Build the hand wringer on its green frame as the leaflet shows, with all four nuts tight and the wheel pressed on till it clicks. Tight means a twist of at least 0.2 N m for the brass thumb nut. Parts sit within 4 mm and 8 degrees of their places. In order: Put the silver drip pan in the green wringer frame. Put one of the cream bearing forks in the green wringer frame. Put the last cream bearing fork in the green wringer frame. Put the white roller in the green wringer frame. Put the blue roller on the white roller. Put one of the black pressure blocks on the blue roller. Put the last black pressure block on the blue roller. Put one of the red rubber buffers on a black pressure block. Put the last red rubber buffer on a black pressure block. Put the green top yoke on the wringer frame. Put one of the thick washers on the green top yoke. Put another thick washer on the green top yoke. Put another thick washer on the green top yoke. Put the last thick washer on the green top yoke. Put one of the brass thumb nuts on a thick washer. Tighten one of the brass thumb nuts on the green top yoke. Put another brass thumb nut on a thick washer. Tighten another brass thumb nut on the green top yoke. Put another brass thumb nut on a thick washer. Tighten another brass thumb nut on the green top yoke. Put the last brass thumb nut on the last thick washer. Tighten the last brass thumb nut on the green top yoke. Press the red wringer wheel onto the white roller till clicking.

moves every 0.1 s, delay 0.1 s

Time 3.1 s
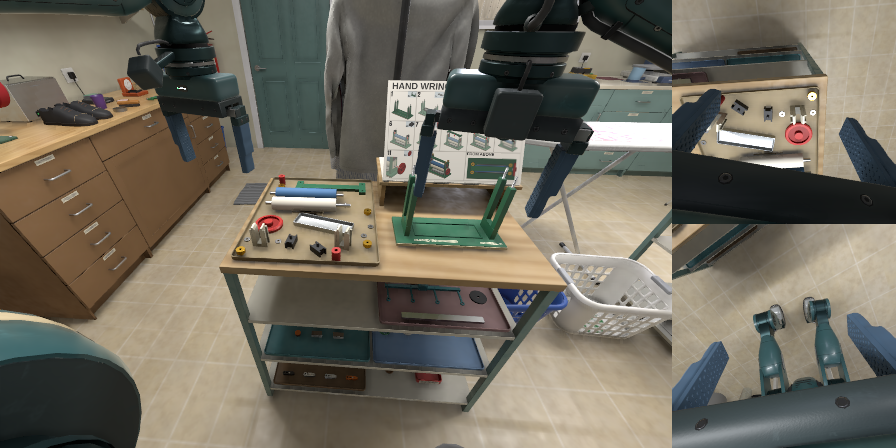C536 R539540315500600501593500464110e592518275 L451544353500600501407500536110e403492295 E521536

hold
R500498500 L500497500
R500491500e500491500 L500491500e500491500
R500482500e500482500 L500483500e500482500
R500476500e500477500 L500477500e500478500
R500474500e499476500 L500474500e501478500
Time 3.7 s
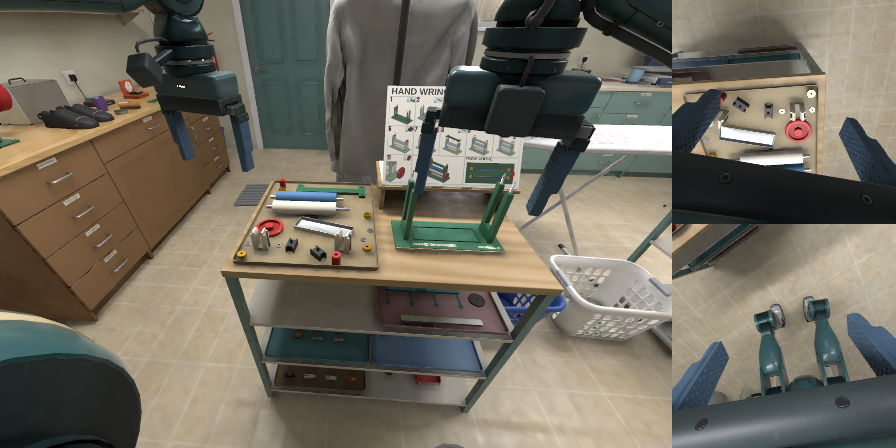C536 R539539315500600501593500463110e592519275 L451544353500600501407500536110e403493295 E521536

R500476500e499477500 L500476500e501478500
R500479500e500479500 L500479500e500479500
R500481500e500480500 L500480500e500479500
R500483500e501482500 L500482500e500480500
R500488500e502486500 L500488500e499484501
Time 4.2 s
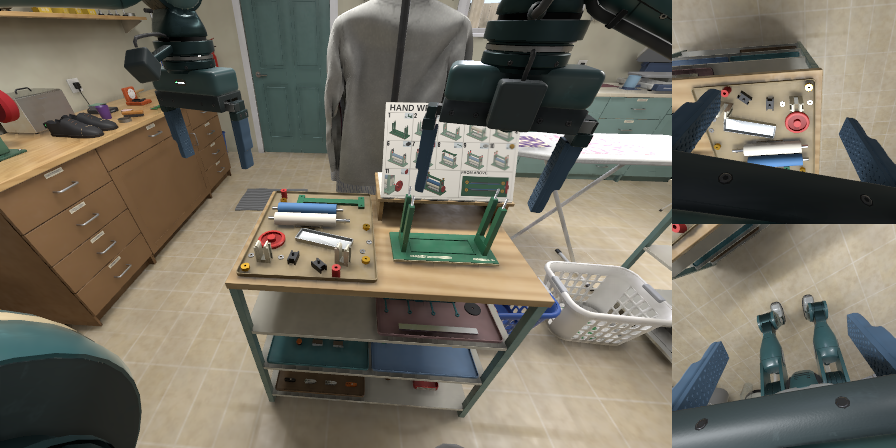C536 R539538315500600501593500464110e592518275 L451543353500600501407500536110e403493294 E521536

hold
hold
hold
hold
hold
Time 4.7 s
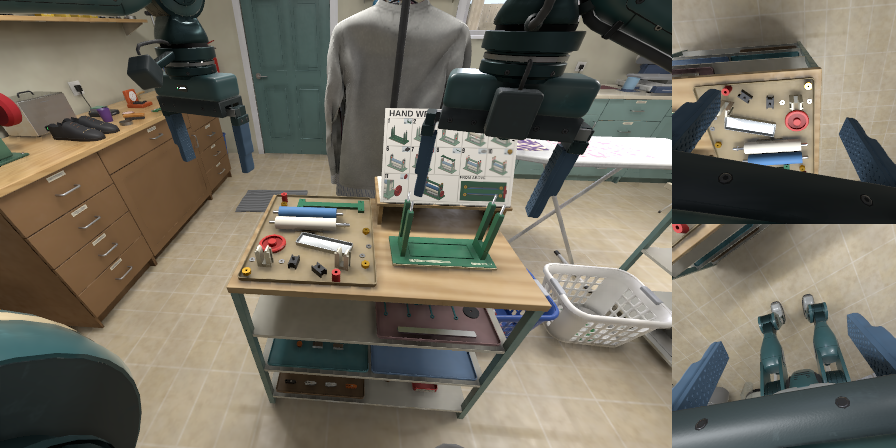C536 R539539315500600501593500463110e592518275 L451544353500600501407500536110e403492295 E521536

R508502494500503500500e511497492
R518505486500507500500e523492482
R532509477500512500500e536486467
R542512469500516500500e543481452
R549513463500518500500e543481441
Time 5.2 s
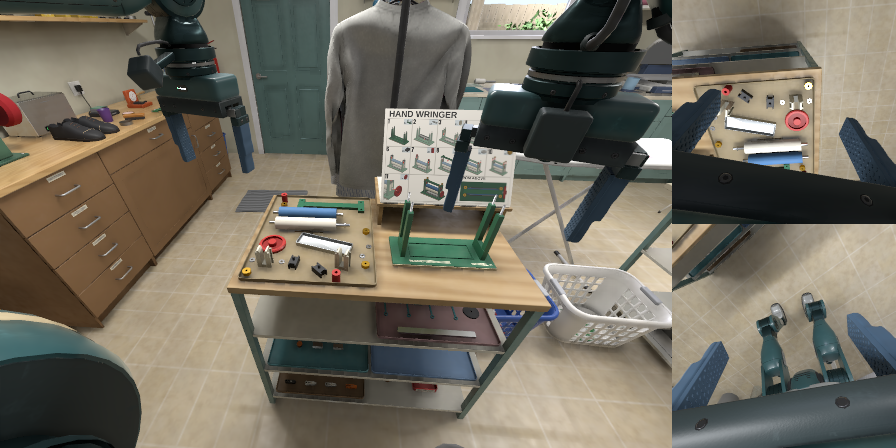C536 R546542309501600501589500454110e602515267 L451545353500600501407500536110e403492295 E521536

R551514461500519500500e540492440
R551514461499519501500e537508444
R551515462499519500500e532518446
R551515462499519500500e527522444
R550514462499519500500
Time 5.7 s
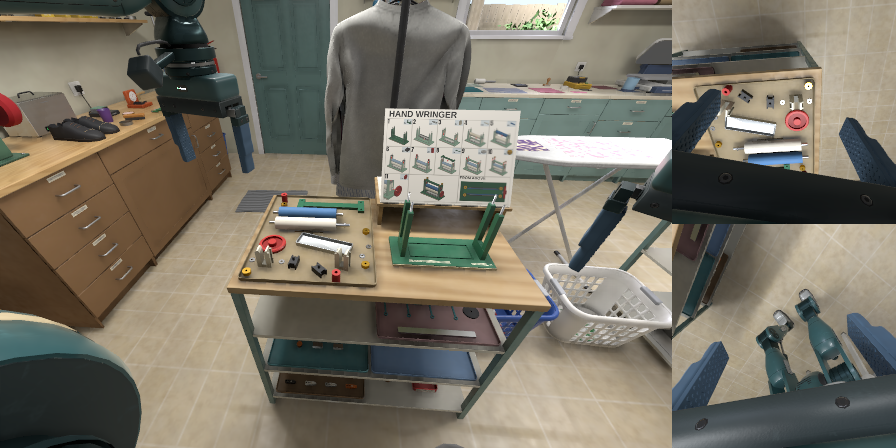C536 R576551286500600501564501424110e623514235 L451544353500600501407500536110e403492295 E521536

R544512466499517499500
R536510473499513499500
R525507482500509499500
R516504489500506499500
R508502495
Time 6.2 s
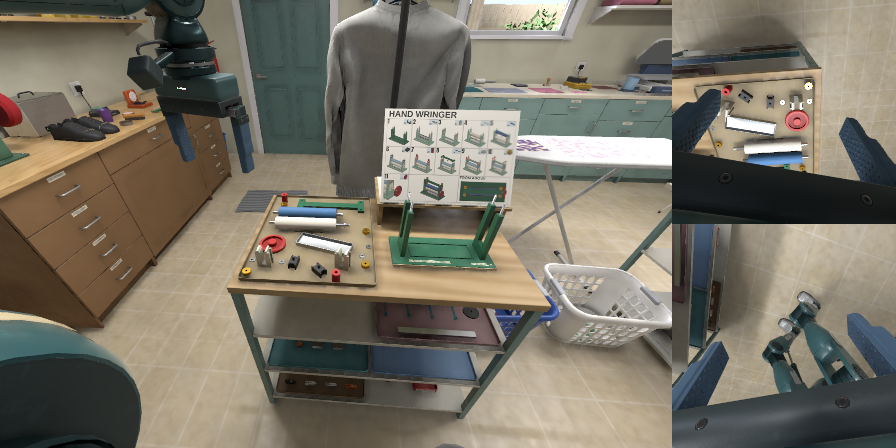C536 R595557272500600501544501410110e630526210 L451544353500600501407500536110e403492295 E521536

hold
hold
hold
B503499500
B510497499
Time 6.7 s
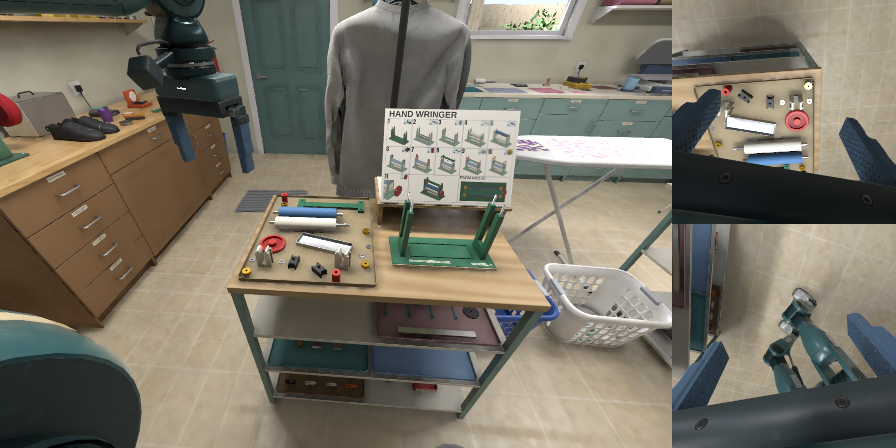C536 R597557271501600501542500409110e630527208 L451544353500600501407500536110e403492295 E521536

B521494498
B533491496
B543488495
B550486495
B556485494
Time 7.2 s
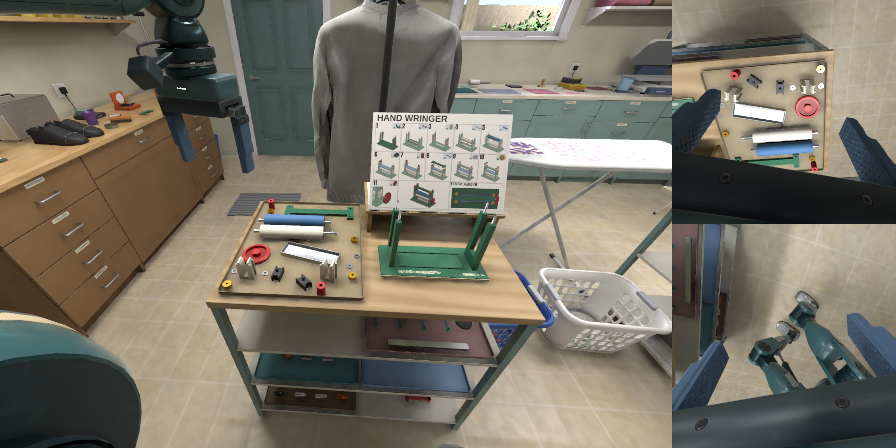C536 R597557271501600501542501409110e630527208 L451544353500600501407500536110e403492295 E521536

B560484494
R500500501 B562483493
B562482493
B560483494
B555484495
